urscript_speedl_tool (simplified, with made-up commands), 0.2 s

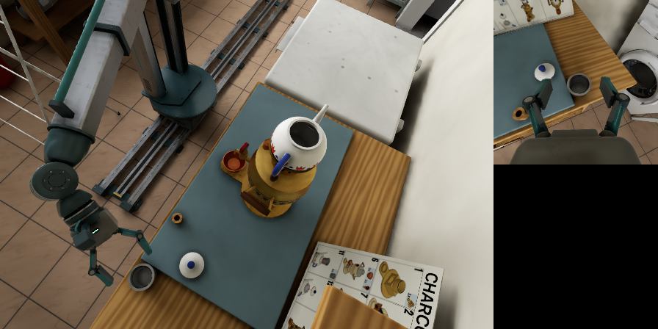R -190 610 11, 56 53 -64, -75 0 -66, 82. Camera 718, 10 91 39, 99 -11 0

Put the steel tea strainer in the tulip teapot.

speedl(in_tool([-0.006, 0.007, 0.001, -0.03, 0.01, 0.04]), a=5)
rq_move(37)
